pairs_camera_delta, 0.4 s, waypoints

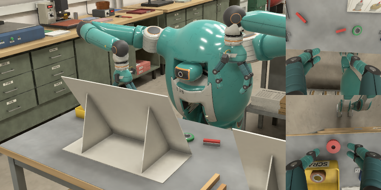R -82 24 1635, 5 94 35, 82 16 -56, 69, tips 0 -44 146, 12 43 147, -12 43 147. L 302 -30 1259, 5 94 35, -81 -17 56, 68, tips 0 43 146, 12 -42 146, -12 -42 146. Base. Camera 637, -5 -93 -35

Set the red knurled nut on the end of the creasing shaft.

R: position x=+2 y=+18 z=+7 grip=-26 thumb thumb_x=+0 thumb_y=+13 thumb_z=+0 index index_x=+0 index_y=-13 index_z=+0 middle middle_x=+0 middle_y=-13 middle_z=+0 | L: position x=+0 y=+0 z=+0 grip=+1 thumb thumb_x=+0 thumb_y=+0 thumb_z=+0 index index_x=+0 index_y=-1 index_z=+0 middle middle_x=+0 middle_y=-1 middle_z=+0 | base forward=+0 left=+0 turn_left=+0.0
